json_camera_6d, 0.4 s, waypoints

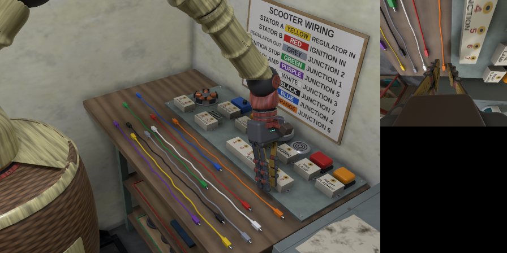R 215 150 1082, 10 96 26, 84 -22 49, 21. Base. Camera 806, 0 -83 -56
{"arm": {"position": [0.215, 0.150, 1.082], "rotation": [-0.526, -0.169, 0.834, 0.845, -0.218, 0.489], "gripper": 0.021}, "base": [0.000, 0.000, 0.000]}

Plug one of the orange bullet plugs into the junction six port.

{"arm": {"position": [0.233, 0.217, 1.077], "rotation": [-0.537, -0.168, 0.827, 0.836, -0.236, 0.496], "gripper": 0.021}, "base": [0.000, 0.000, 0.000]}
